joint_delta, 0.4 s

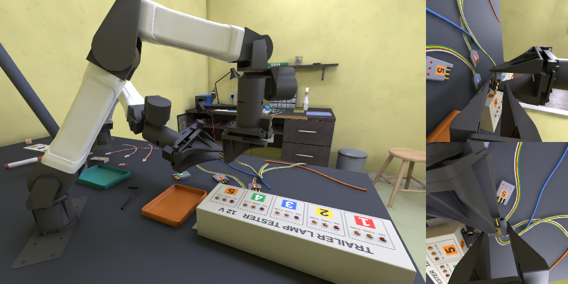R joints -5 33 69 78 85 39, 446 -292 92, 1 9 -100, 69 72 7, 33. L joints 66 55 69 -12 112 -100, 427 -277 100, 69 -64 -34, 3 -45 89, 25. Camera 254 -734 279, 31 91 -30, 95 -33 -2

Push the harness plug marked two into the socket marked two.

R485545441473498391490 L526342720459522511500
